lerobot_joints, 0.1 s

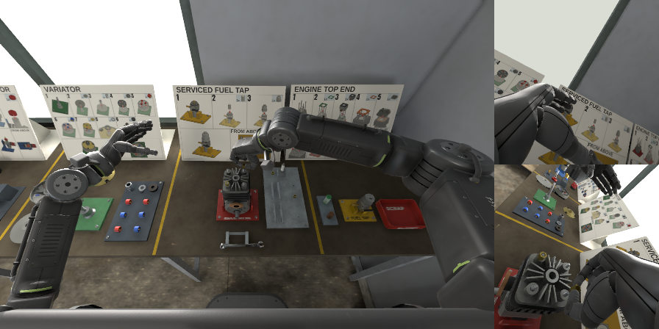R joints 70 32 -83 105 69 -54 8, 479 11 203, -1 0 -100, 42 91 0, 1, tips 14 28 90, 16 47 91, 6 38 53, -8 36 47, -19 35 42. L joints -7 34 14 116 85 -37 31, 504 255 299, 38 -90 -22, -92 -35 -17, 81, tips 13 10 103, 18 -89 104, 3 -89 105, -11 -90 102, -24 -88 86. Torso joints 814. Base. Head 0 53. Camera 128 1 676, 60 0 -80, 0 -100 0
{"right_j1.pos": 70.3, "right_j2.pos": 32.4, "right_j3.pos": -83.0, "right_j4.pos": 105.2, "right_j5.pos": 68.5, "right_j6.pos": -54.1, "right_j7.pos": 7.9, "right_grip.pos": 2, "right_thumb_x.pos": 14.1, "right_thumb_y.pos": 28.4, "right_thumb_z.pos": 90.0, "right_index_x.pos": 15.6, "right_index_y.pos": 47.0, "right_index_z.pos": 91.4, "right_middle_x.pos": 5.5, "right_middle_y.pos": 37.7, "right_middle_z.pos": 53.2, "right_ring_x.pos": -8.3, "right_ring_y.pos": 35.5, "right_ring_z.pos": 47.2, "right_little_x.pos": -18.5, "right_little_y.pos": 35.1, "right_little_z.pos": 42.3, "left_j1.pos": -6.8, "left_j2.pos": 33.6, "left_j3.pos": 13.7, "left_j4.pos": 116.4, "left_j5.pos": 84.7, "left_j6.pos": -37.1, "left_j7.pos": 31.5, "left_grip.pos": 100, "left_thumb_x.pos": 12.6, "left_thumb_y.pos": 10.3, "left_thumb_z.pos": 103.3, "left_index_x.pos": 17.8, "left_index_y.pos": -89.0, "left_index_z.pos": 104.3, "left_middle_x.pos": 3.3, "left_middle_y.pos": -89.5, "left_middle_z.pos": 105.3, "left_ring_x.pos": -10.6, "left_ring_y.pos": -90.1, "left_ring_z.pos": 102.1, "left_little_x.pos": -23.6, "left_little_y.pos": -87.9, "left_little_z.pos": 85.7, "t1.pos": 814.4, "forward.pos": 0.0, "left.pos": 0.0, "turn_left.pos": 0.0, "pan.pos": -0.1, "tilt.pos": 52.8}

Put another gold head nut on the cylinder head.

{"right_j1.pos": 69.7, "right_j2.pos": 32.4, "right_j3.pos": -83.2, "right_j4.pos": 104.9, "right_j5.pos": 67.8, "right_j6.pos": -53.3, "right_j7.pos": 7.7, "right_grip.pos": 0, "right_thumb_x.pos": 15.5, "right_thumb_y.pos": 34.1, "right_thumb_z.pos": 87.0, "right_index_x.pos": 16.7, "right_index_y.pos": 40.9, "right_index_z.pos": 88.1, "right_middle_x.pos": 5.5, "right_middle_y.pos": 37.7, "right_middle_z.pos": 53.1, "right_ring_x.pos": -8.4, "right_ring_y.pos": 34.8, "right_ring_z.pos": 48.0, "right_little_x.pos": -18.3, "right_little_y.pos": 35.1, "right_little_z.pos": 42.2, "left_j1.pos": -6.8, "left_j2.pos": 33.6, "left_j3.pos": 13.7, "left_j4.pos": 116.5, "left_j5.pos": 84.7, "left_j6.pos": -37.1, "left_j7.pos": 31.5, "left_grip.pos": 100, "left_thumb_x.pos": 12.6, "left_thumb_y.pos": 10.3, "left_thumb_z.pos": 103.3, "left_index_x.pos": 17.8, "left_index_y.pos": -89.0, "left_index_z.pos": 104.3, "left_middle_x.pos": 3.3, "left_middle_y.pos": -89.5, "left_middle_z.pos": 105.3, "left_ring_x.pos": -10.6, "left_ring_y.pos": -90.1, "left_ring_z.pos": 102.1, "left_little_x.pos": -23.6, "left_little_y.pos": -87.9, "left_little_z.pos": 85.7, "t1.pos": 814.4, "forward.pos": 0.1, "left.pos": 0.0, "turn_left.pos": 0.0, "pan.pos": -0.1, "tilt.pos": 52.8}
